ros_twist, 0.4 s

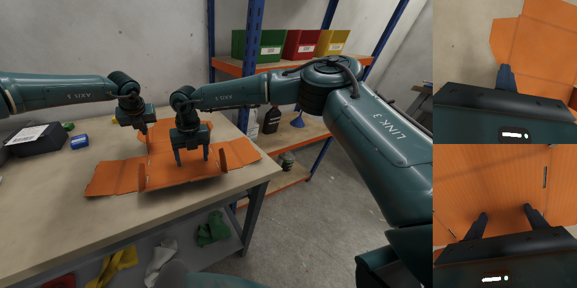R 503 -32 865, 1 0 -100, 6 -100 0, 80. L 655 127 910, 43 4 -90, 8 -100 -1, 0. Base. Camera 112 -21 1214, 78 -19 -59, -24 -97 0

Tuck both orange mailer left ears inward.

right_twist: {linear: {x: 0.000, y: 0.000, z: 0.000}, angular: {x: 0.00, y: 0.00, z: 0.00}}
right_gripper: {position: 0.080}
left_twist: {linear: {x: -0.006, y: -0.007, z: -0.003}, angular: {x: 0.00, y: 0.00, z: -0.01}}
left_gripper: {position: 0.000}
cmd_vel: {linear: {x: 0.000, y: 0.000}, angular: {z: 0.000}}
